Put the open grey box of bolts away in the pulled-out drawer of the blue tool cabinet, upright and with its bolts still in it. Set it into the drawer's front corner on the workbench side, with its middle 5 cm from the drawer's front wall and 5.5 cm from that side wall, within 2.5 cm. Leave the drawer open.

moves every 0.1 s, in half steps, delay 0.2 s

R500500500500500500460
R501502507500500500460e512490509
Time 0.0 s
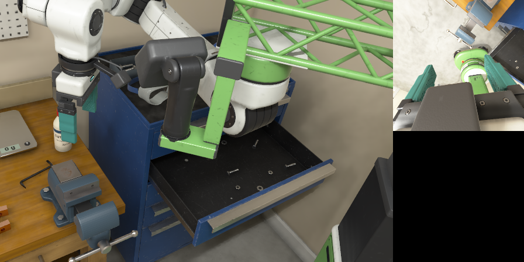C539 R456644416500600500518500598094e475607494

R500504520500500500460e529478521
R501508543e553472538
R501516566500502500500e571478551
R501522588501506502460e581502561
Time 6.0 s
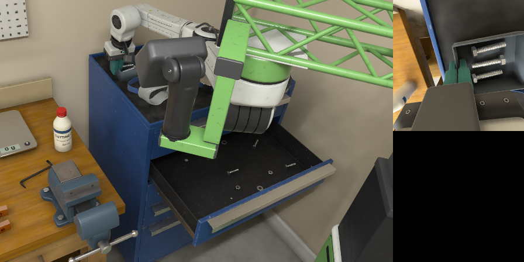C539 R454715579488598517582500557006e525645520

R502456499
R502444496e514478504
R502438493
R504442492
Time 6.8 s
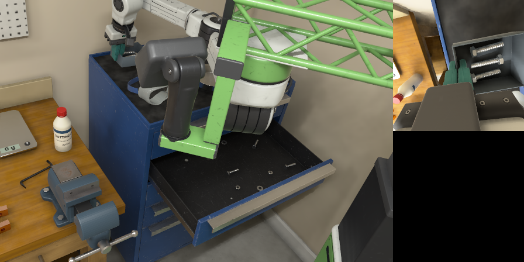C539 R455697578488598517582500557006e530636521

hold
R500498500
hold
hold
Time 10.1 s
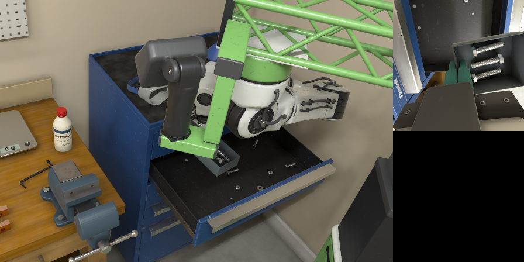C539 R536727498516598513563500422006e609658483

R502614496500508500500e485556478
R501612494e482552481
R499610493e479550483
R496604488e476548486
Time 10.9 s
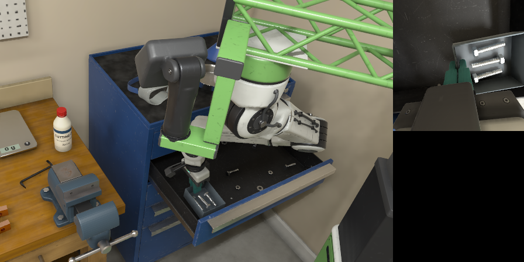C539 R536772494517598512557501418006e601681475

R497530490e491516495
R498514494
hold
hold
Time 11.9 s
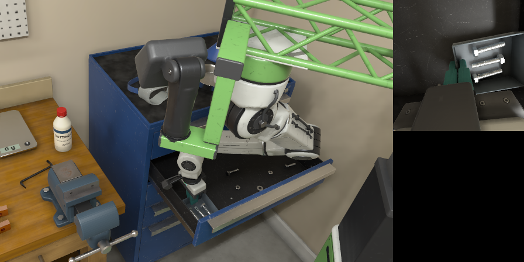C539 R535779492517598512557501418006e599684474

R499506496
R499506496
R499508496
R499510498
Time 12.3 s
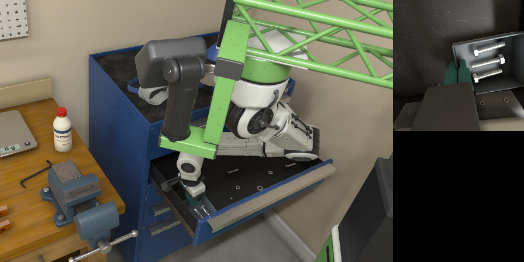C539 R535781491517598512557501418006e598685474

R500510500
R500510500
R500498500
hold
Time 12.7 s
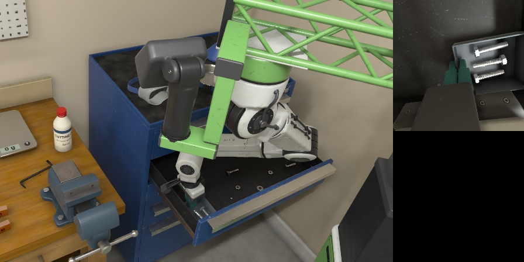C539 R534782491517598512556500417006e597686474

hold
hold
hold
hold
R500500500500500500516
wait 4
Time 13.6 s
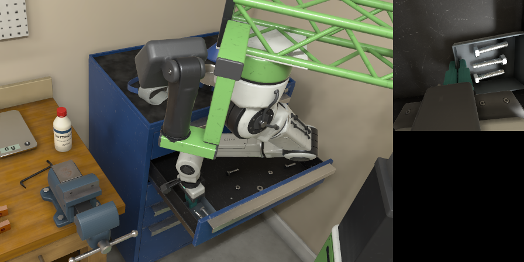C539 R535782491517598512556500417006e597685474

hold
hold
hold
R499496498
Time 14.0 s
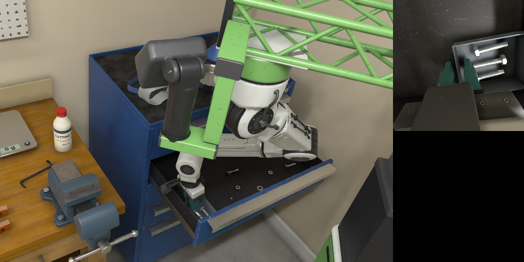C539 R535782491517598512556500417022e597685474

R499488498
R500476500
R503462500e512484503
R500448500500500500523e515480503
R499430498e518474506
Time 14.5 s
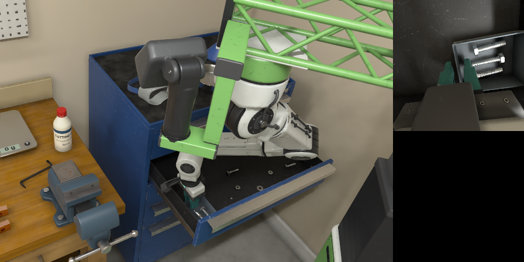C539 R534779491517598512557500418022e599683475

R496414498e519468511
R493406495e516470513
R488406491e510472515
R487418490e502480516
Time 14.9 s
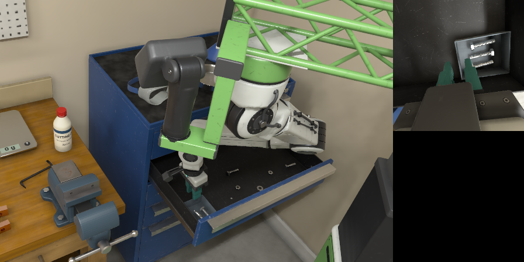C539 R534763490517598512557501418033e603677476

R488434491e500484516
R491454495e499492511
R496470498
R499486498
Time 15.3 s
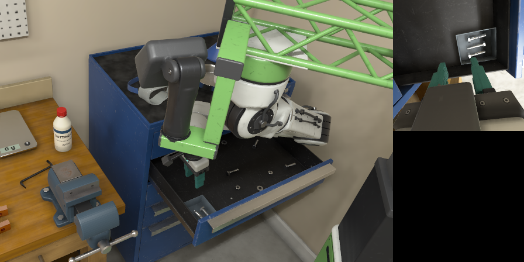C539 R531747488517598512557501418045e603674479

hold
hold
hold
hold
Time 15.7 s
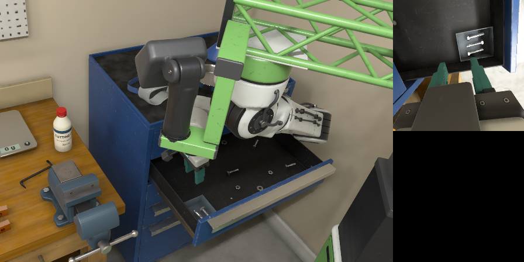C539 R531745488517598512556500417045e603673480

hold
hold
hold
hold
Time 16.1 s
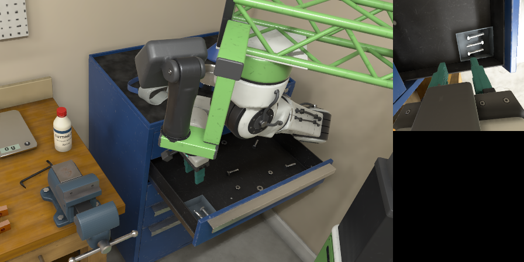C539 R531745488517598512556500417045e603673480

hold
hold
hold
hold
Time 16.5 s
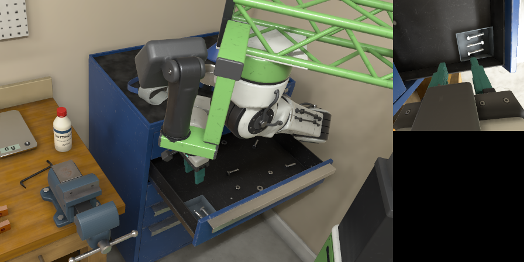C539 R531745488517598512556500417045e603673480

done
